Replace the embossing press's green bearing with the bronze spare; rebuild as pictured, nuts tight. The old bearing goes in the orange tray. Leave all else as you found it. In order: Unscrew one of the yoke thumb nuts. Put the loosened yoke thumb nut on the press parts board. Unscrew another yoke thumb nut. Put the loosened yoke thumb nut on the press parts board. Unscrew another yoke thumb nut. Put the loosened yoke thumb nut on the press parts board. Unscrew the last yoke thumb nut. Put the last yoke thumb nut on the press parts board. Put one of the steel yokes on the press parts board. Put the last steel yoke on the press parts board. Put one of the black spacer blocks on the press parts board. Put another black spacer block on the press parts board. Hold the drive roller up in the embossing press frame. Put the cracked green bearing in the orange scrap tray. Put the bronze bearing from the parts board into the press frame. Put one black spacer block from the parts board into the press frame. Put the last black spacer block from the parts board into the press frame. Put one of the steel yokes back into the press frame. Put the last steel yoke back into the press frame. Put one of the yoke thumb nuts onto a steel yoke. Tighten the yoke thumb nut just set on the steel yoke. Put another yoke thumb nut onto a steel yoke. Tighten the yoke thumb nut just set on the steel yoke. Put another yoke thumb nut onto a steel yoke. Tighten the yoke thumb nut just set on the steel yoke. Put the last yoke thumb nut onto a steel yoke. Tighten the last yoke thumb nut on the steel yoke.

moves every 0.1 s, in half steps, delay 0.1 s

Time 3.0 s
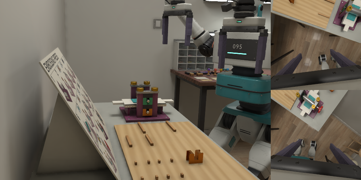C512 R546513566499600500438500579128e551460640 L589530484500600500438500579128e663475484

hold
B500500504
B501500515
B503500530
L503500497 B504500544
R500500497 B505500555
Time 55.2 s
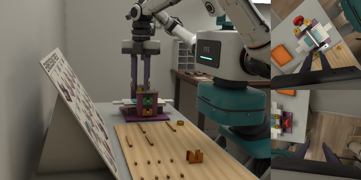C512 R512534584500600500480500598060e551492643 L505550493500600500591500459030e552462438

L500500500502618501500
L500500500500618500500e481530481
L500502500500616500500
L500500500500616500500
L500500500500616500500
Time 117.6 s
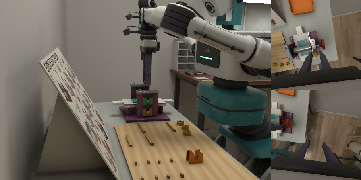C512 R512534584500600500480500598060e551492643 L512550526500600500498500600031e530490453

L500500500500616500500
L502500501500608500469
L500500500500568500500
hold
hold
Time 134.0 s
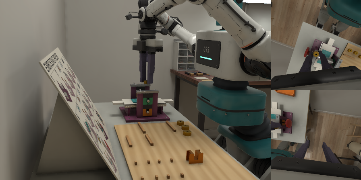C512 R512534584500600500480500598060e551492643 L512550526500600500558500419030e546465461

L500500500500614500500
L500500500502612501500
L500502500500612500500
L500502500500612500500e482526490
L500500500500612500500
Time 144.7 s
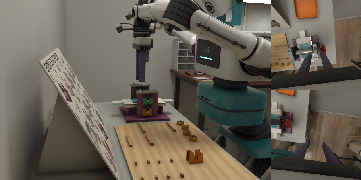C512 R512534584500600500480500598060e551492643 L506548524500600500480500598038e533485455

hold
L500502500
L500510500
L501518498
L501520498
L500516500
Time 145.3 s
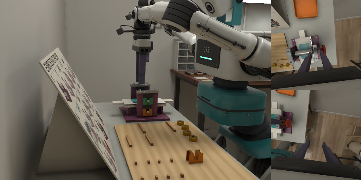C512 R512534584500600500480500598060e551492643 L506551524500600500480500598038e532486454

L500510500
L500504500
hold
L500500500500500500462
hold
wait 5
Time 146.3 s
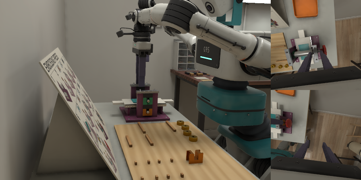C512 R512534584500600500480500598060e551492643 L506552524500600500480500598038e532487454

hold
hold
hold
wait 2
L500480500
L501462496
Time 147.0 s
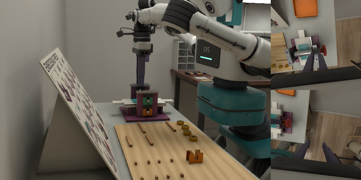C512 R512534584500600500480500598060e551492643 L506552524500600500480500598017e532487454

L506462477
L512472451
L518486428
L524494411e521494412
L524498405e528496410
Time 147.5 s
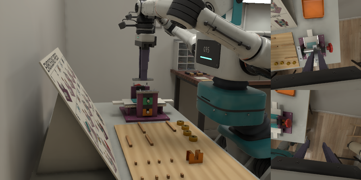C512 R512534584500600500480500598060e551492643 L509545512499600500480499598017e534484444

L524498405
L524498405
L524498403
L524504403
L523512406e549518424
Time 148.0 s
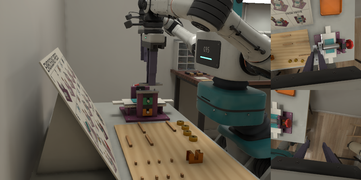C512 R512534584500600500480500598060e551492643 L515544485499600501480499598017e544485418

L524526411e552522429
L523538413e552532433
L521546414e555538438
L520546416e560538442
L522546417
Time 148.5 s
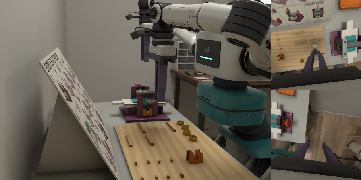C512 R512534584500600500480500598060e551492643 L521554460500600501480499598017e559493398

L522544417
L521542420
L518540428
L514530446
L510518463
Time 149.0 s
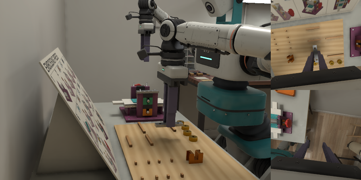C512 R512534584500600500480500598060e551492643 L527566439500600501480499598017e577505385

L504508482
hold
L500500500
hold
L500502500
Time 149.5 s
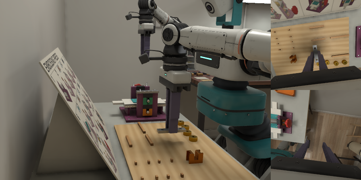C512 R512534584500600500480500598060e551492643 L528567436500600500480500598017e581507383

L498514499
L500528500
L500530500
L500526500e503502499
L500520500
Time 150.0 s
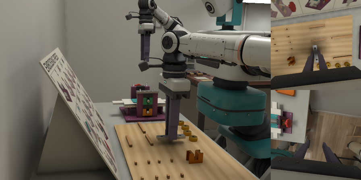C512 R512534584500600500480500598060e551492643 L527573435500600500480500598017e581509383

L500514500500502500521
L500508500
L500502500
hold
hold
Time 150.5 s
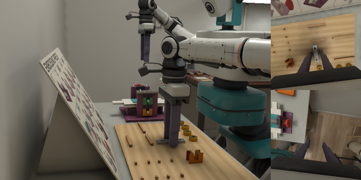C512 R512534584500600500480500598060e551492643 L527576435500600500480500598038e581509383

hold
L500480500
L499460502
L497452508
L495454520
L487456544
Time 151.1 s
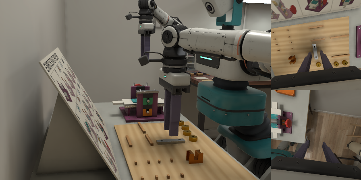C512 R512534584500600500480500598060e551492643 L527567437500600500480500598038e581507383

L481456568
L479456580e432458538
L478458583e432454547
L476458583
L476456583
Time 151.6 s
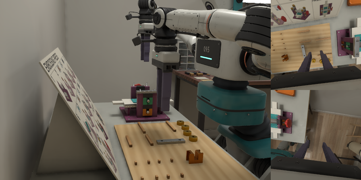C512 R512534584500600500480500598060e551492643 L522555456500600500480501598038e565497393

L476456583
L478460585
L476468589e451466570
L476480589e456468574
L478492583
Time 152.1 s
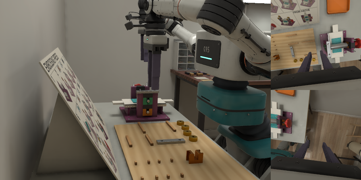C512 R512534584500600500480500598060e551492643 L516545481500600500480501598038e548487411

L480504571
L487516546
L493524521
L496516505
hold
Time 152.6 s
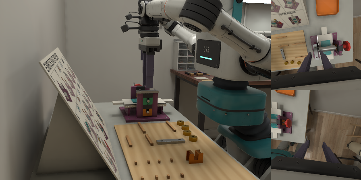C512 R512534584500600500480500598060e551492643 L512548494500600500480500598038e540486425

L500500500
hold
L500502500
L500510500
L500518500
L500520500
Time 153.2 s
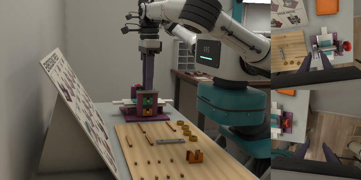C512 R512534584500600500480500598060e551492643 L512549494500600500480500598038e540486424

L500516500
L500510500
hold
hold
L500500500500500500462
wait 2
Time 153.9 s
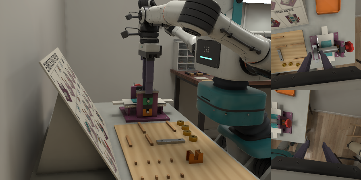C512 R512534584500600500480500598060e551492643 L512552494500600500480500598038e539488424

hold
hold
hold
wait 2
L501480498
L502460494
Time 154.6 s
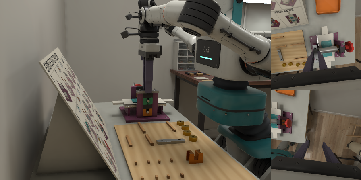C512 R512534584500600500480500598060e551492643 L512552494500600500480500598017e539488424

L509460473
L515474448
L521492425e543500436
L526508412
L526530410
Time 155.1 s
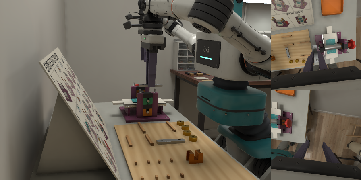C512 R512534584500600500480500598060e551492643 L515545483500600500480500598017e546486415

L524548415
L523558419
L522558423
L521556425e557534450
L521552431
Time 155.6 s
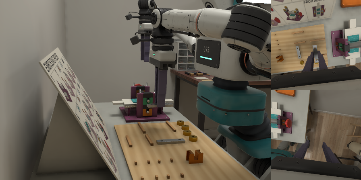C512 R512534584500600500480500598060e551492643 L521558460500600501480499598017e560497395

L515540448
L510526465
L506512483
L502502494
hold
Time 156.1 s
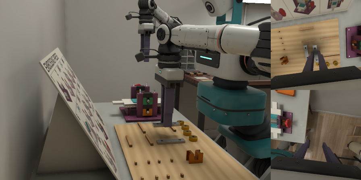C512 R512534584500600500480500598060e551492643 L525567447500600500480500598017e571503388

hold
L500514500
L500530500
L500532500
L500526500
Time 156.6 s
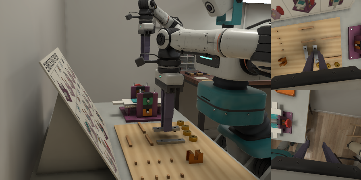C512 R512534584500600500480500598060e551492643 L525572447500600500480500598017e571505388

L500520500
L500516500500500500521
hold
hold
hold
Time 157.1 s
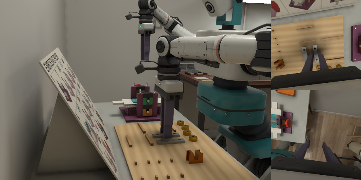C512 R512534584500600500480500598060e551492643 L525576447500600500480500598032e570507387

hold
hold
L500480500
L499460502
L497450509
L495448521e485470512
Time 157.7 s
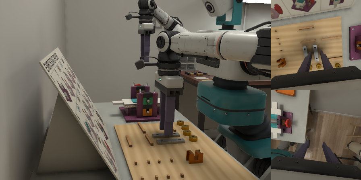C512 R512534584500600500480500598060e551492643 L525571447500600500480500598038e571505388

L489448545e466462525
L482446566e446460541
L481444576e441458550
L479442580e443456557
L479444582
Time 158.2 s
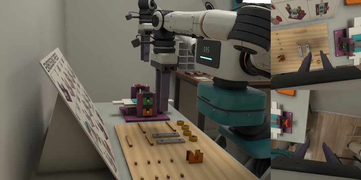C512 R512534584500600500480500598060e551492643 L522556461500600500480500598038e560495397

L478448583
L479462588
L478478592
L474490595e456478580
L474498597e461482584
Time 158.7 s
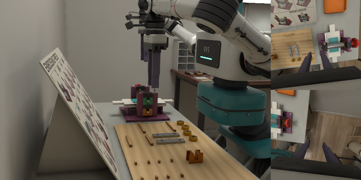C512 R512534584500600500480500598060e551492643 L516544485501600499480501598038e545486417

L476502597e464488587
L475502599
L474502597501500503500
L476504591
L479510573
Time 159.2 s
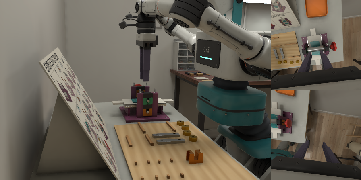C512 R512534584500600500480500598060e551492643 L509544512501600499480501598038e535483443

L485518552
L491526527
L497530508
L498520499
hold
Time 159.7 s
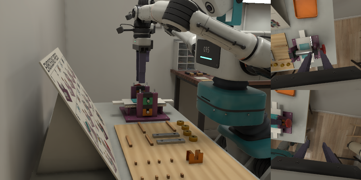C512 R512534584500600500480500598060e551492643 L506550525500600500480501598038e532486455

hold
hold
L500510500
L500522500
L500524500
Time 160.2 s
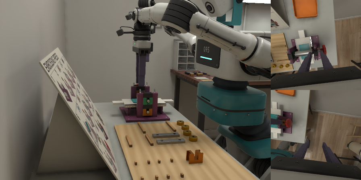C512 R512534584500600500480500598060e551492643 L506552524500600500480500598038e532487454

L500518500
L500510500
hold
hold
L500500500500500500462
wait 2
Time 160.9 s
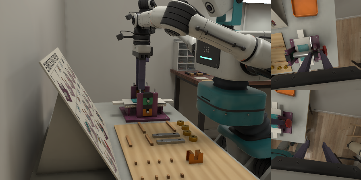C512 R512534584500600500480500598060e551492643 L506555524500600500480500598038e531489454

hold
hold
hold
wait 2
L500480500
L501460498
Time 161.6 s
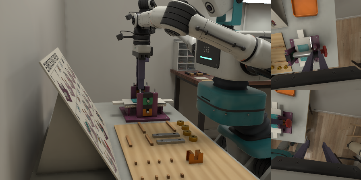C512 R512534584500600500480500598060e551492643 L506555524500600500480500598019e531489454

L503454491
L506458477
L513474449e515480450
L517490424
L522496408
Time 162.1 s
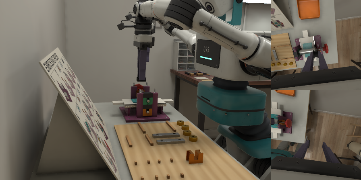C512 R512534584500600500480500598060e551492643 L507545518499600500480500598019e534484448

L524496405
L524498405
L522498404e539504416
L522502404
L522512408
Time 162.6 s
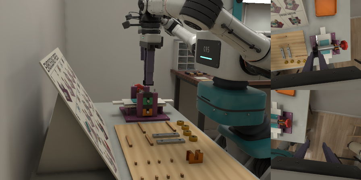C512 R512534584500600500480500598060e551492643 L513544492499600501480499598019e542484423

L519540424
L513568443
L510582459
L506578470e511534472
L505560480e508522482
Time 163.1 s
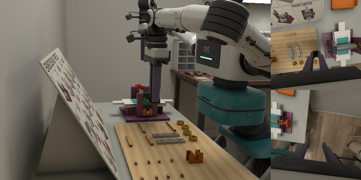C512 R512534584500600500480500598060e551492643 L518558473500600500480500598019e550494406

L503540491
L501520496
hold
L500500500
hold
L500504500
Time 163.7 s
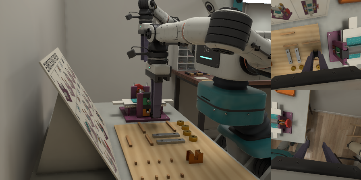C512 R512534584500600500480500598060e551492643 L518567471500600500480500598019e551498403

L500520500
L500536500
L500534500
L500524500500500500518
hold
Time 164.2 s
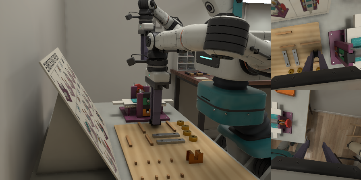C512 R512534584500600500480500598060e551492643 L518574470500600500480500598019e550501403

L500502500
L500500500
hold
hold
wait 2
L500482500
